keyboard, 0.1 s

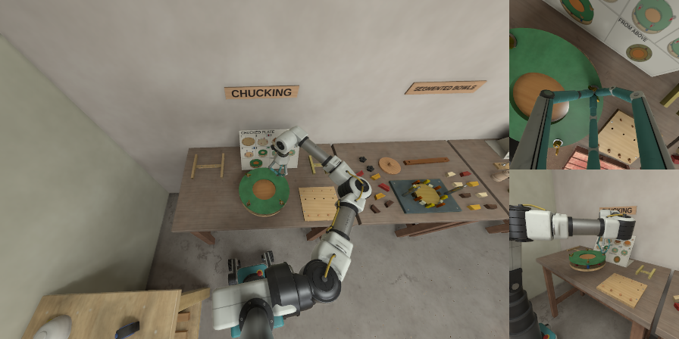R 142 894 528, 0 100 0, 100 0 8, 3, tips 0 -8 195, 8 5 196, -6 2 195. Base. Head -10 58. Camera 1008, 0 85 53, 100 0 0

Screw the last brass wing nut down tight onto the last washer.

> e11 z14 index -1 0 0 middle 1 0 0
